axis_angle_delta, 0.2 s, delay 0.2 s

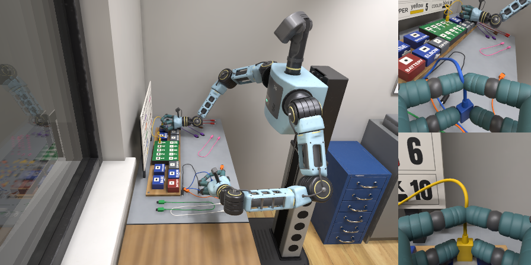R 640 -353 77, 100 -2 -6, -2 -100 2, 0, tips 19 -4 108, 19 7 109, -19 13 107, -19 -13 107. L 401 250 139, 27 -93 -26, -90 -33 28, 0, tips 19 5 109, 19 -7 109, -19 -12 107, -19 13 108. Base. Camera 524 1174 854, -7 -87 -48, -100 6 4

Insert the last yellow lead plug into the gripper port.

right position: -0.9 -0.1 0.2; rotation: 0.33 -0.82 0.47 0.2; gripper: 2.6; thumb: 0.0 -1.8 0.0; index: 0.0 1.4 0.0; middle: 0.0 0.9 0.2; ring: 0.0 -1.0 0.2
left position: 1.2 -3.1 1.0; rotation: 0.68 0.19 0.70 18.7; thumb: 0.0 -0.8 -0.6; index: 0.0 1.2 -0.9; middle: 0.0 0.9 -0.6; ring: 0.0 -0.9 -0.6
base: 0.0 0.0 0.0
